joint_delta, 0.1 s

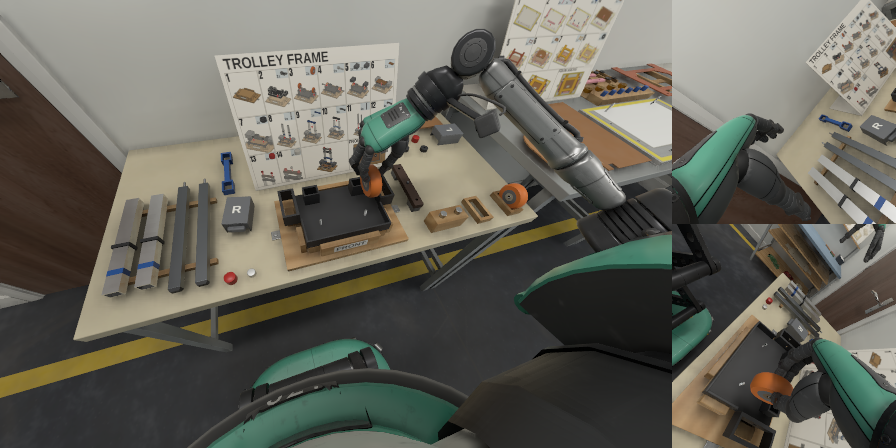R joints 43 60 -23 114 97 -85 -53, 443 -212 924, 11 -1 -99, 1 100 -1, 18, tips 15 30 124, 24 63 125, 6 64 125, -10 42 56, -22 42 51. L joints 13 67 28 123 85 -76 1, 467 329 1062, 23 -11 -97, -88 41 -25, 96, tips 15 12 123, 21 -106 124, 4 -106 125, -13 -107 122, -28 -104 102. Torso joints 208. Base. Head -17 47. Camera 146 -24 1243, 51 -20 -83, -29 -95 5

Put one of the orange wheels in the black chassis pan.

R576403429479446479574485t503523492i498487496m499488495r500500500l501499501 L500499500500500500500500 B500500500
